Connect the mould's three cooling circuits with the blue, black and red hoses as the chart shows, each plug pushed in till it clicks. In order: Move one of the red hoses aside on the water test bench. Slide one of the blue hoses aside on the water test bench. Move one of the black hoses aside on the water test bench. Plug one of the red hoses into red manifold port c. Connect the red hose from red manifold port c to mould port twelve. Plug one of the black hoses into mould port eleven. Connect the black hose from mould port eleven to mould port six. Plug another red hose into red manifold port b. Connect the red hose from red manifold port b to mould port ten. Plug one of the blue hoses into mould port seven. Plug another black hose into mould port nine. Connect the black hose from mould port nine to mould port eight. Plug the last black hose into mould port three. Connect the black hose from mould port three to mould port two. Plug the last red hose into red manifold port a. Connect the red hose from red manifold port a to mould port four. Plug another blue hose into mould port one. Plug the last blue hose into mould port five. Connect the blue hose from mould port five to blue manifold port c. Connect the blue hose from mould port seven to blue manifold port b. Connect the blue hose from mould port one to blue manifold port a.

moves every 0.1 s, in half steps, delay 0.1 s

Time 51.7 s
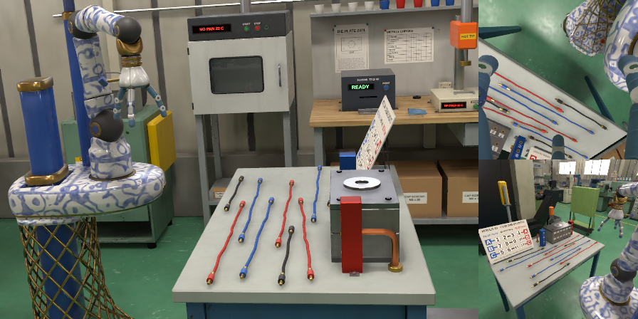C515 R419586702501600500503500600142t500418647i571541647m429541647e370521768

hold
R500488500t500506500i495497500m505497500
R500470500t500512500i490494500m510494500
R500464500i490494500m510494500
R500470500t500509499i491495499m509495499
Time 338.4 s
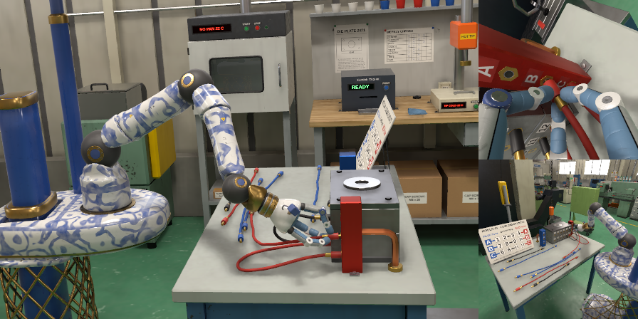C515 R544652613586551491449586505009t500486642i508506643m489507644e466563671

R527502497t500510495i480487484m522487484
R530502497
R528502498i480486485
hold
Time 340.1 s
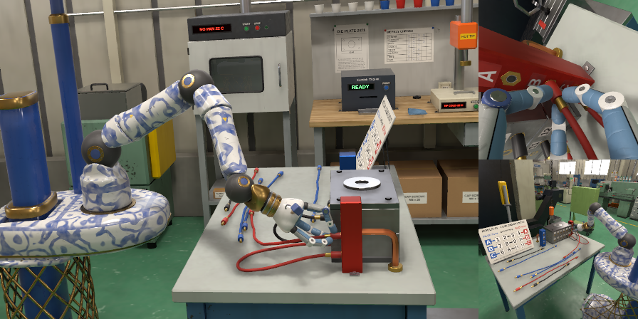C515 R546650613586551492449586505021t500479645i513509645m485510645e466562671

R465450518t500505498i496498498m503498498
R446446530506504500500t500504497i500502498m499501499
R439450540517516504500t500492500i511507501m490506501
R437456544531526507500t500487502i515508502m486508502
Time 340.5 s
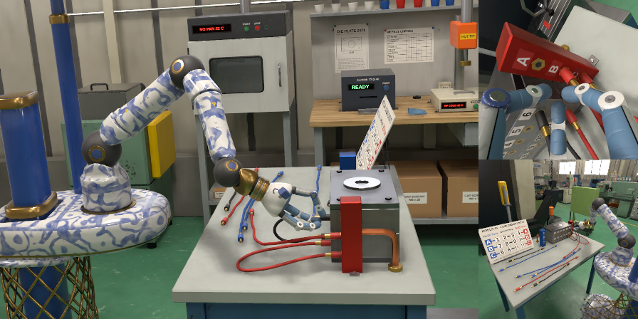C515 R536639619585552490449585512018t500481643i513509643m485509644e457549677

R446466542538532509500t500488503i514506503
R456474532541536509500t500493502i509504502m492504501
R463478531541538509500m496502501
R469480534541538509500
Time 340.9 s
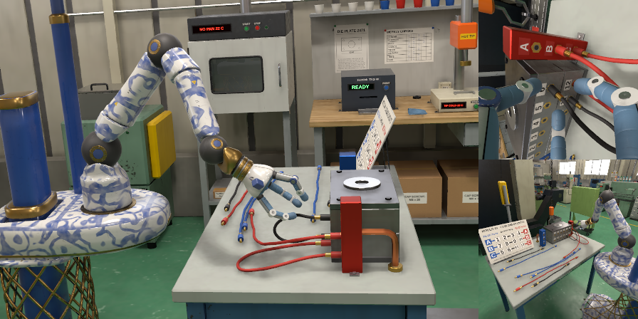C515 R525633626579560485453574549045t500469646i526516646m473516646e442536680

R477486540539540507500
R482494546536542507500
R487498550534544507500
R487498550532544506500
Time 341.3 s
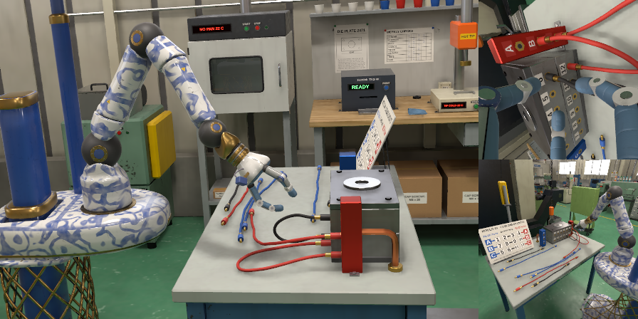C515 R521631636570569479471553579047t500469646i527516646m473516646e432530683

R488498552532544503500
R488500552532544503500
R488500552532544503500
R489500551531546501500
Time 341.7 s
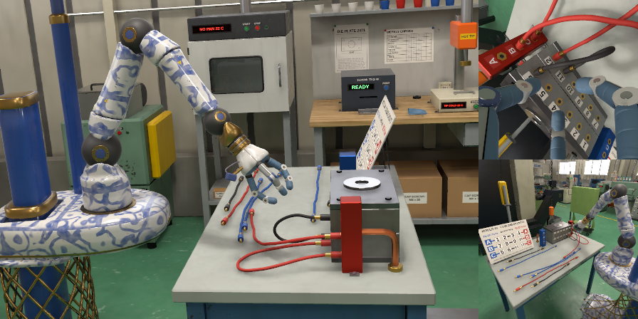C515 R518631647561575475500531595047t500469646i527516646m473516647e426527685

R489500551528546501500
R491500552528546501500
R489500551530546500500
R489498548531544498500
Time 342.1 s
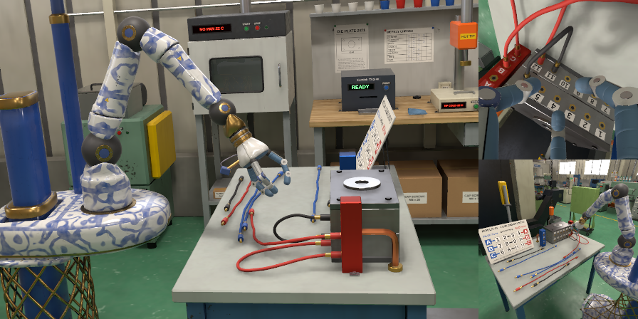C515 R515631658551581473534509593047t500469646i527516646m473516647e424527691

R488498546531544498500
R488500546533544497500
R491500546533542497500
R490500545531544498500
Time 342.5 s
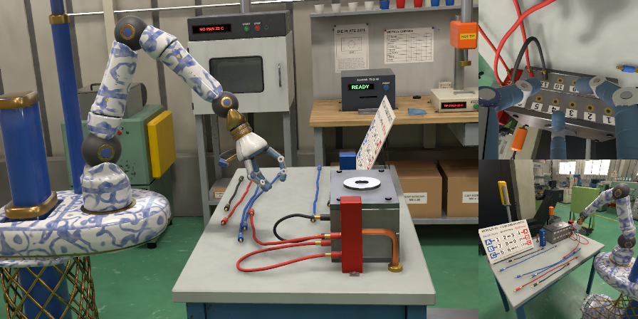C515 R513631669545587478563487576047t500469646i527516646m473516647e422526693

R488500546531546498500
R489498548530546500500
R491498546528546501500
R490500545528546501500
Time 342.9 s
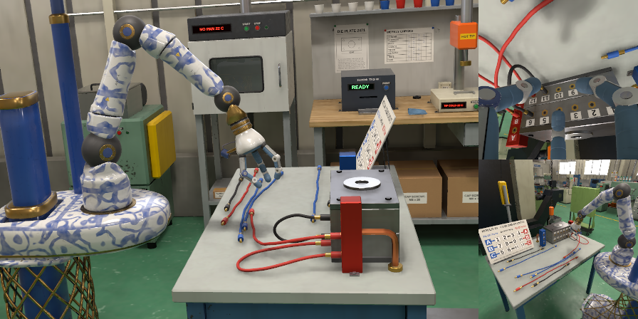C515 R510631679538591483585472544047t500469646i527516646m473516647e421526695

R490500545528546501500
R490498545527546503500
R490498545525548504500
R490500545525548504500
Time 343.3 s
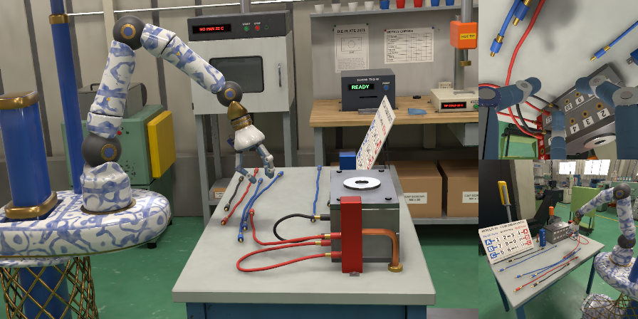C515 R507631689532594489595469505047t500469646i527516646m473516647e420526698

R489500548524548505500e502504520
R488500546522548507500e501504521
R488500546522550507500e501504518
R490498545522550507500
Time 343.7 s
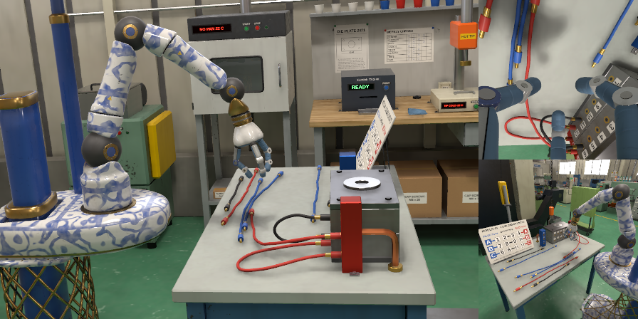C515 R505632700525597496590475464047t500469646i527516646m473516647e420527702

R491498546521550508500
R490500545521550508500
R490500545519550509500
R490502545518550511500
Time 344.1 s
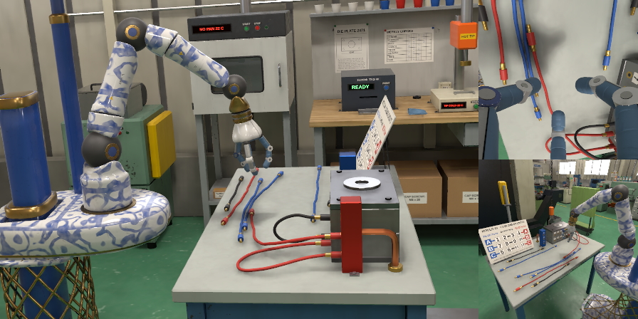C515 R502631710518598503570489430047t500469646i527516646m473516647e421528705

R491508538516550512500
R493518531516550512500
R495532521515550513500
R498540513512550513500
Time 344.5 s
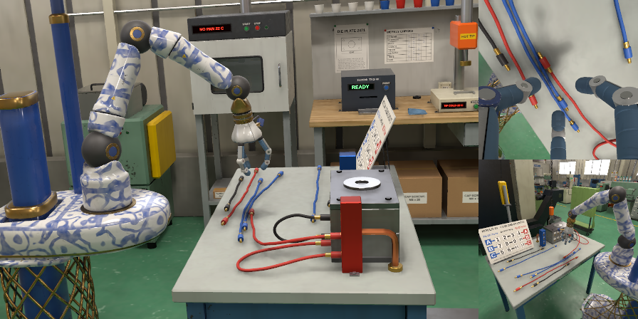C515 R500636717511599509539504408047t500469646i527516646m473516647e424531710

R498544510512552513500
R497546508512550513500
R497550508512548513500
R498554510511542512500
